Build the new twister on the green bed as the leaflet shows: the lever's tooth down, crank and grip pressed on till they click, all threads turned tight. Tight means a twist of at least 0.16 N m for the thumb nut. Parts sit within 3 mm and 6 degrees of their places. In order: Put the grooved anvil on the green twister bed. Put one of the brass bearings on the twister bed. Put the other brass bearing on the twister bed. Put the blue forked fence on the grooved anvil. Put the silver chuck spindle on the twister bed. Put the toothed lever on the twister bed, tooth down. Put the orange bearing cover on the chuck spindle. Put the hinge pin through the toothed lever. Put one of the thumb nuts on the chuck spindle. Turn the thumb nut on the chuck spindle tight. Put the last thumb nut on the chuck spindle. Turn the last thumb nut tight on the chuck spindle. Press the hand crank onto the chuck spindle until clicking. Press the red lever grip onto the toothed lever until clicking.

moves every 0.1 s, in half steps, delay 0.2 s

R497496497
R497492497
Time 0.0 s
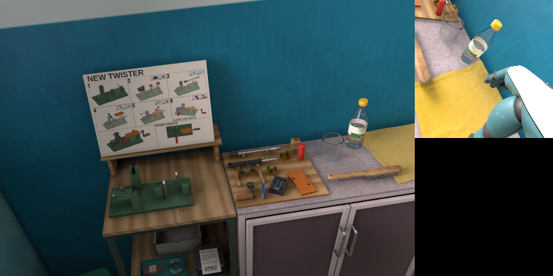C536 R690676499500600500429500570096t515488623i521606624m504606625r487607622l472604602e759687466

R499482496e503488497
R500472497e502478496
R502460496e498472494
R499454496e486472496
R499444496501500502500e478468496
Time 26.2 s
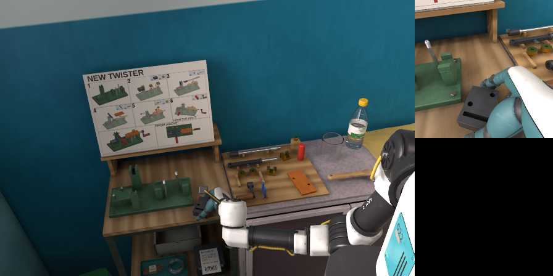C536 R484722455439576524533496594082t515498625i524594628m507596625r490540566l479539559e579684389

Rt500504500i500505498m500494501
Ri500505498
Ri500505498m500495500
Rt500503500i500505498m500495500
Rt500503500i500505498m500495500
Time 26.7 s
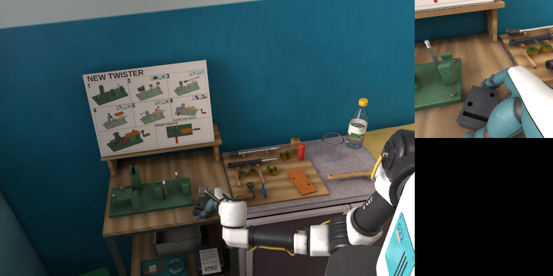C536 R484722455439576524533496594076t515502625i523595627m507591626r490540566l479539559e579684389

Rt500503500m500495500
Rt500503500i501509498m500500499
Rt500503500m500501500
Rt500503500
Rt500503500
Rt500499500
Rt501517499i499493502m499491499r500500498l500500499
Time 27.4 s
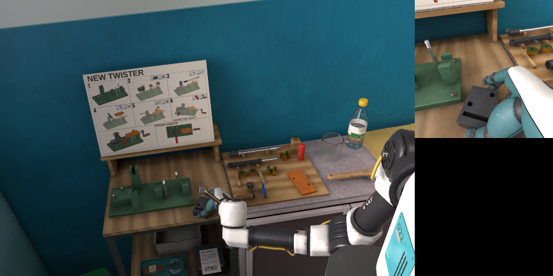C536 R484722455439576524533496594074t515506625i524602626m507589626r490540566l479539559e579684389

Rt502533495i499485503m499483497r500500497l500500497
Rt503543490i499480503m499478495
Rt502539491i499485502m500477495r500500497l501500497
Rt502540489i499485500m500472494r500500497
Rt502540489l501501498
Rr500500497l500500498
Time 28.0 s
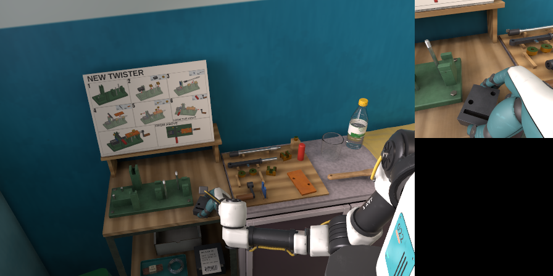C536 R484722455439576524533496594063t516512625i523591628m506589625r490540562l479539556e579684389

Ri499488500l500500498
hold
R502480499502500499500r500501498l500501498
R502458499
R497446500506492489500
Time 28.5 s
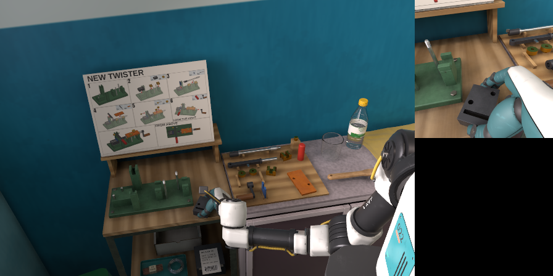C536 R484722455439576524532496594063t516512625i523590628m506589625r490540559l479540553e579684389

R496454498512484474500r500501498l500501499
R497468497517476461500
R500484497517474459500
R500494500517474456500r499502499
R500498500517474456500
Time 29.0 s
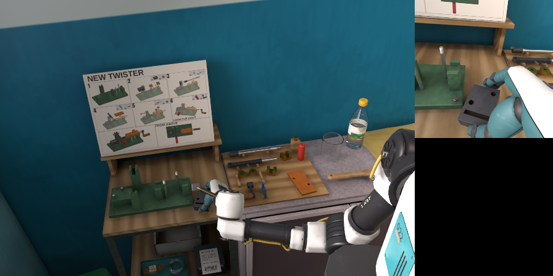C536 R484714456455586524516481597063t515512625i522590628m506589625r490541556l478541551e577684390

R500496500517474456500
R503496500515476457500
R504496502515476457500
R504496502514474456500
R504492502514474456500
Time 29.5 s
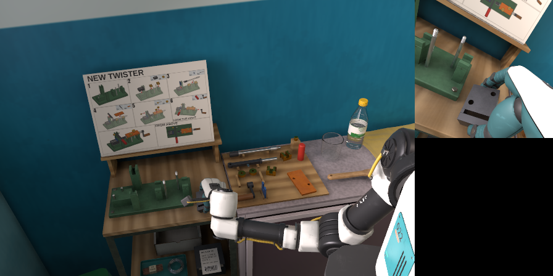C536 R485716457484594530486468594063t515512625i523590628m506589625r490543556l478542551e572683390

R504490502514474456500
R506492500514476456500
R504490502514476456500
R504488502513476454500
R505486503513476454500
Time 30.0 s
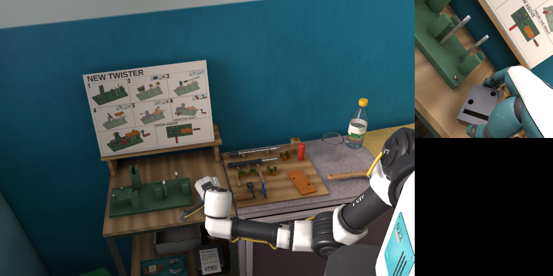C536 R487715458513591540454470583063t517512625i523590628m506589625r490543556l478542551e568682389

R505486503511476453500t500541489
R505486503510476454500
R504484505510476454500
R504484505510476454500
R503498503510478460500
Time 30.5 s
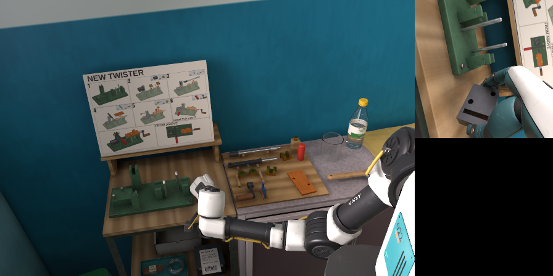C536 R489713461537576553429487569063t517512625i523590628m507589625r490543556l478542551e563680389

R503518500507484472500
R502524499505492485500t498540489i500487501
hold
hold
hold
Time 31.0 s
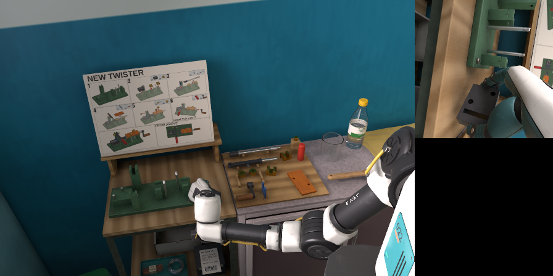C536 R490716462546564561420500560063t517512625i524590628m507589625r490543556l478542551e561680389

R503494497
R503494497500500500500
R503494497
R503494497
hold
R503492497
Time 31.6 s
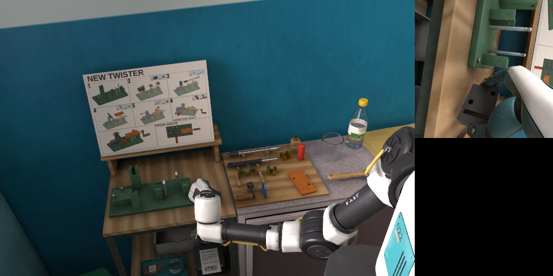C536 R490716462546564561420500560063t516512625i524590628m507589625r490543556l478542551e561680389

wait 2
R502494496500500500500
R500498497499500498500
R500502497
R500502497497502500500
R500502497497502500500
R500500497
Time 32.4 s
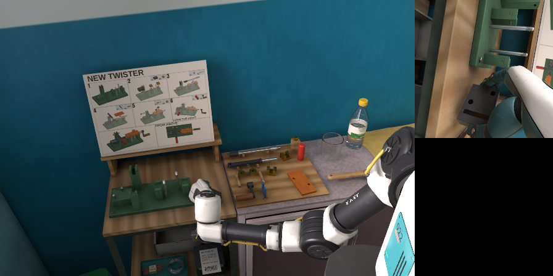C536 R490717462547564561420501560063t516512625i524590628m507589625r490543556l478542551e561680389

R502502496
R502502496
R502502496
R500500497
R500500497
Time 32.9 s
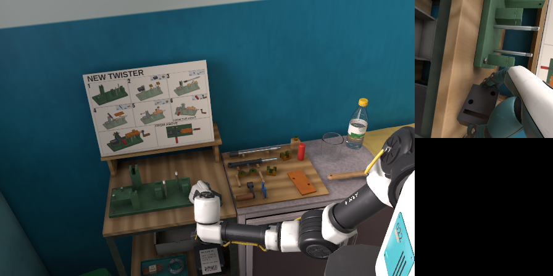C536 R490719462547565559420502561063t516512625i524590628m507589625r490543556l478542551e560679389

R500494497
hold
hold
hold
hold
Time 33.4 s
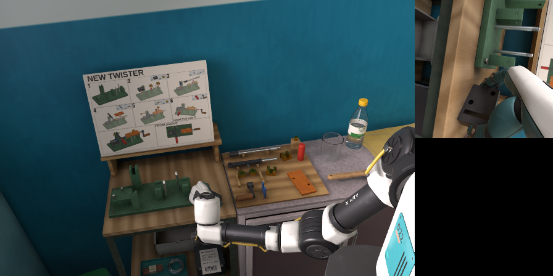C536 R490720462547565560420502561063t515512625i524590628m507589625r490543556l478542551e560679389

hold
R502496499t500535491i499489500m500476495
Rt500515498i500495500m500490499
Rt500499500i500501500m500501500
Rt500498500i500503500m500503500
Rt499496500i500504500m500505500
Rt499484499i500508499m500510500r500498504l500499503
Rt499486499i500509498m499507500r500499503
Rt500492500i500508498m499501500r500498507l501498506
Rt501500500i500503499
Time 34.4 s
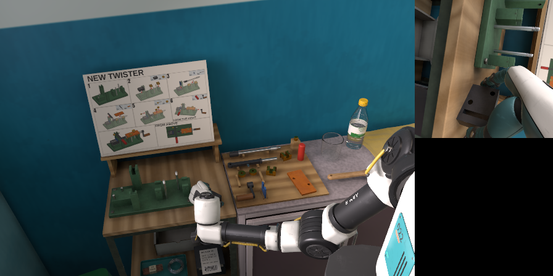C536 R490719462547565560420502560082t515500625i524597627m507598626r490542558l478541552e560679389

Rt500502500i500498500m500497500r500500504l500500503
Rt500502500i500496500r500500502l500500502
Ri500500499r500500502
Ri501503498
Ri501505497l501500501
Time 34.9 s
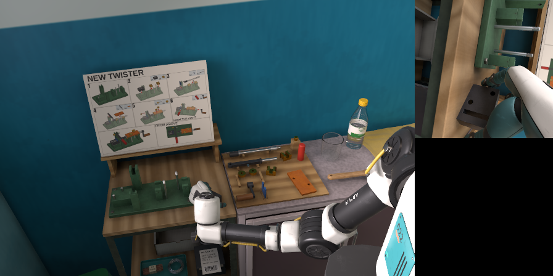C536 R490720462547565560420502560083t515497624i523595627m506596625r490541564l478539558e560679389

Ri501506496r500500501
Ri500503497
Ri500498500
hold
hold
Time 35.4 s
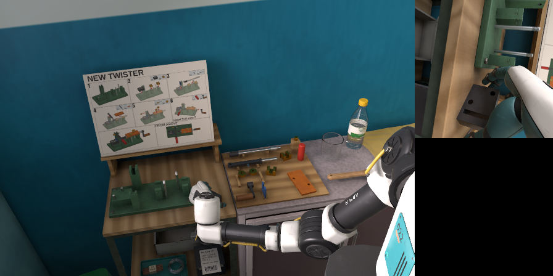C536 R490720462547565560420502561085t515498624i524600624m506596625r490541566l479539559e560679389

hold
hold
hold
R500496497
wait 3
R499486498483500515500
R497476500465498530500
R500472503455498537500
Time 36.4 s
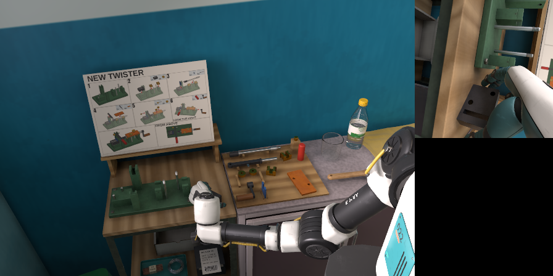C536 R490719462545568557420502561083t515498624i524596625m506596625r490541566l479539559e561679389

R504476505454498535500
R507478505455500534500
R507480508457500533500
R509484508457500533500
R509486511456500531500
